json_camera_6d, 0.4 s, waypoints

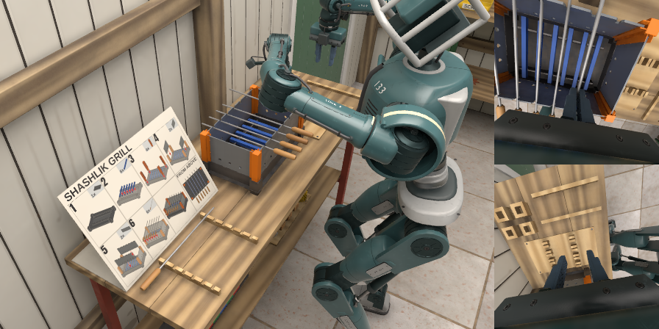R 267 -361 1644, 0 75 66, 86 34 -38, 38. L 89 -189 1505, -1 75 66, 51 -57 65, 4. Base. Camera 1041, 0 -75 -67
{"right": {"position": [0.267, -0.361, 1.644], "rotation": [0.504, -0.573, 0.647, 0.864, 0.335, -0.376], "gripper": 0.038}, "left": {"position": [0.089, -0.189, 1.505], "rotation": [-0.860, -0.348, 0.372, 0.509, -0.567, 0.648], "gripper": 0.004}, "base": [0.000, 0.000, 0.000]}

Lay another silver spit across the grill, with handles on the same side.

{"right": {"position": [0.267, -0.361, 1.644], "rotation": [0.504, -0.573, 0.647, 0.864, 0.335, -0.376], "gripper": 0.038}, "left": {"position": [0.088, -0.179, 1.513], "rotation": [-0.865, -0.343, 0.367, 0.502, -0.570, 0.651], "gripper": 0.000}, "base": [0.000, 0.000, 0.000]}
